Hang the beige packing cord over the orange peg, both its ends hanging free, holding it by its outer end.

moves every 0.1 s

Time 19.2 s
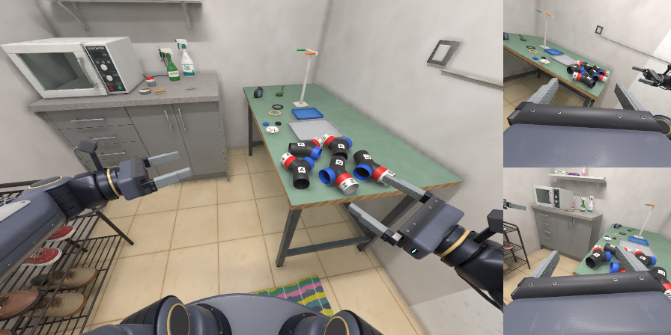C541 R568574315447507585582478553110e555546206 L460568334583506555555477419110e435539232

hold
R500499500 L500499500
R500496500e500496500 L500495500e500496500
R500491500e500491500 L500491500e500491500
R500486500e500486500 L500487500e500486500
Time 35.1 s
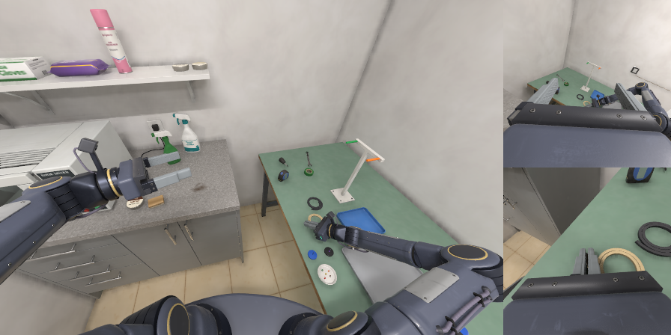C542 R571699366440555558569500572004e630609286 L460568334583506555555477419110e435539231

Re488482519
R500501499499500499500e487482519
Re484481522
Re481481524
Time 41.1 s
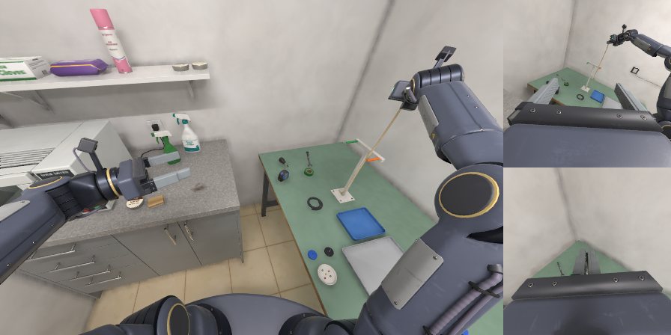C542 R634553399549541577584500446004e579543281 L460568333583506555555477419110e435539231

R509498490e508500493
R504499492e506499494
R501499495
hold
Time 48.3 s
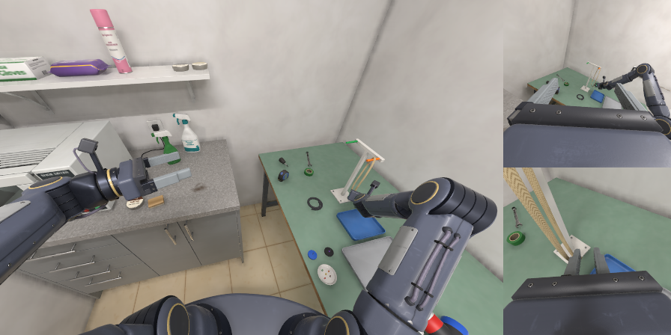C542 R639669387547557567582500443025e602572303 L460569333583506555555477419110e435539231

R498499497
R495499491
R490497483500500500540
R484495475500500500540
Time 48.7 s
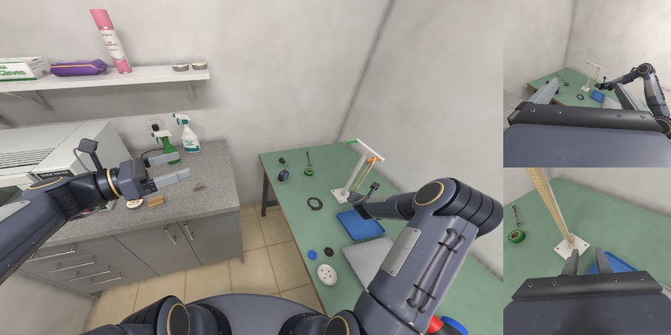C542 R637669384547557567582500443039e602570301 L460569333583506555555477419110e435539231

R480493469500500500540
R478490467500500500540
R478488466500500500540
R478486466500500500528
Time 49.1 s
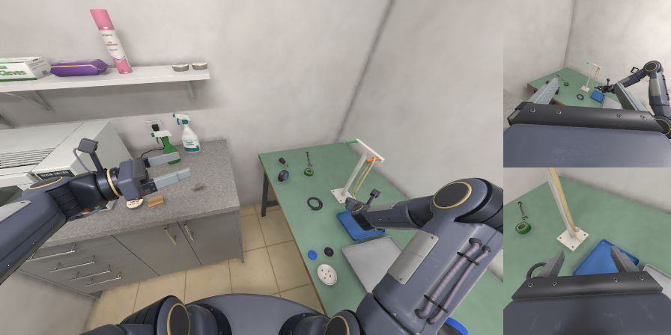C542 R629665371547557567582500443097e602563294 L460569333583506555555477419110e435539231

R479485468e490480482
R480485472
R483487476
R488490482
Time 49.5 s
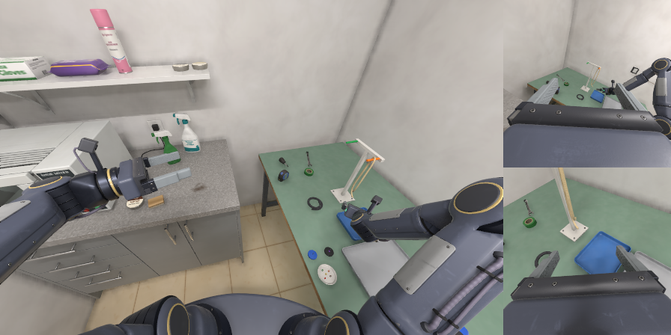C542 R621659359547557567582500443110e598555286 L460568334583506555555477419110e435539231

R494493489
hold
hold
hold
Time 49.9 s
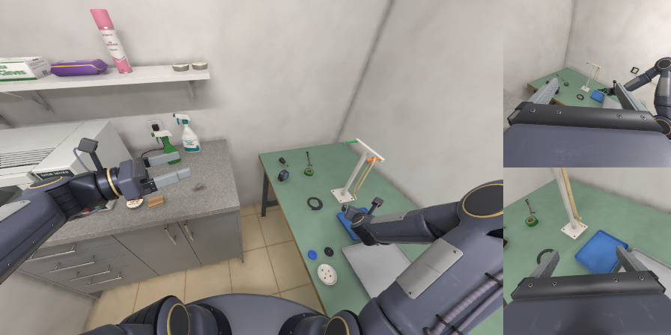C542 R619658357547557567582500443110e598553284 L460568334583506555555477419110e435539231

hold
hold
hold
hold
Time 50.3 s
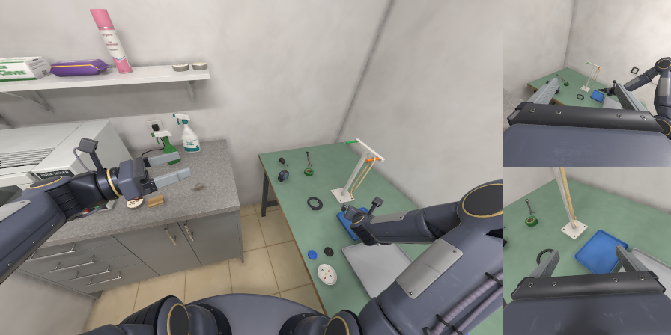C542 R619658357547557567582500443110e598553284 L460568334583506555555477419110e435539231

hold
hold
R499499499
hold
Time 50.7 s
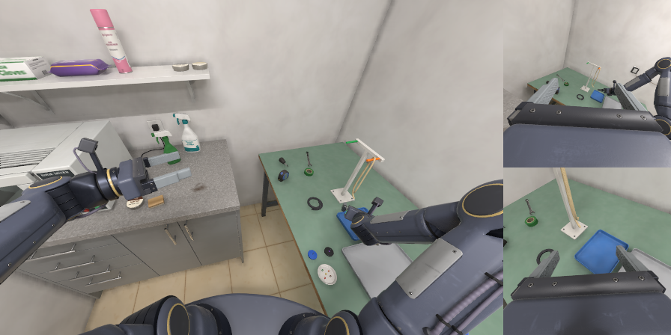C542 R619658357547557567582500443110e597553284 L460568334583506555555477419110e435539231

hold
hold
hold
hold
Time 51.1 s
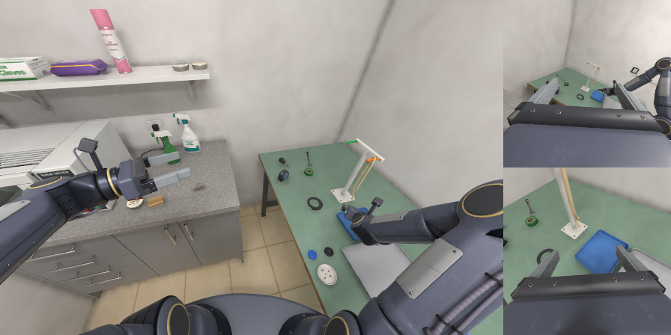C542 R619658357547557567582500443110e597553284 L460568334583506555555477419110e435539231

hold
hold
hold
hold
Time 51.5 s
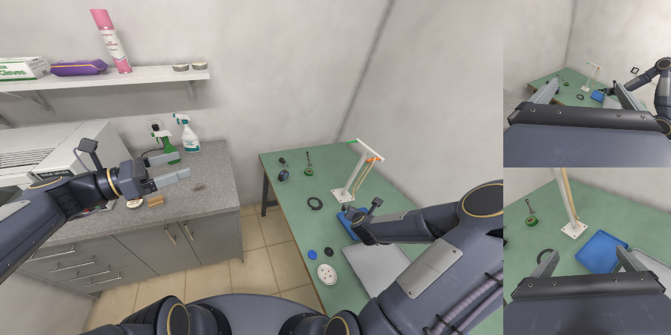C542 R619658357547557567582500443110e597553284 L460568334583506555555477419110e435539231

done
